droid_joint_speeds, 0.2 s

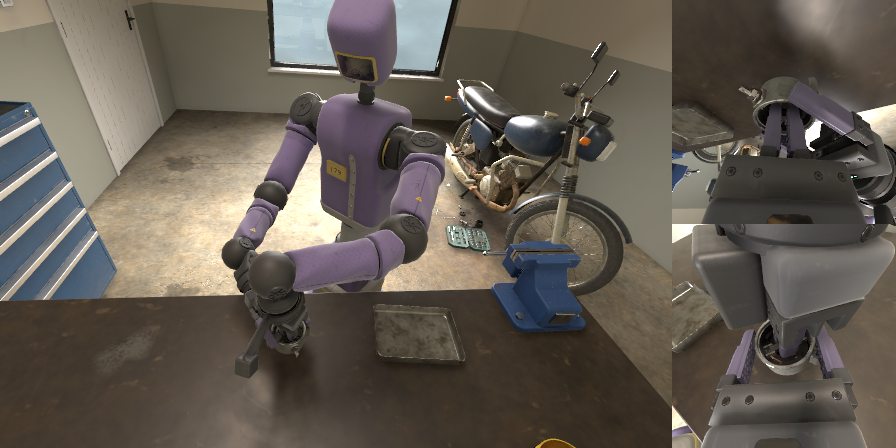R joints 48 -4 -38 61 -98 52 -63, 438 161 79, 16 94 -30, 99 -16 0, 59. L joints 83 28 -72 59 -99 102 -139, 440 162 76, -17 -3 -98, 19 -98 0, 6. Torso joints 378. Camera 654 402 573, -63 -47 -62, -64 77 7

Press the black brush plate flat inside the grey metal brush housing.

[0.00, 0.00, 0.00, 0.00, 0.00, 0.00, 0.00, 0.28, 0.00, 0.01, 0.00, 0.02, 0.00, 0.00, 0.00, 0.77, 0.000]
